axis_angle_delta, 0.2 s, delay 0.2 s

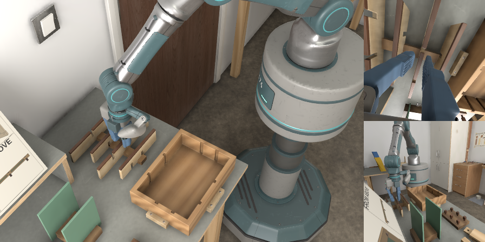R 649 136 67, -1 -1 -100, -73 68 0, 22. Base. Camera 622 953 1151, -11 -62 -78, -98 18 0

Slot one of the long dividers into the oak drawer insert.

position: 0.3 -0.4 -1.9; rotation: 0.57 -0.54 0.62 0.3
base: 0.0 0.0 0.0
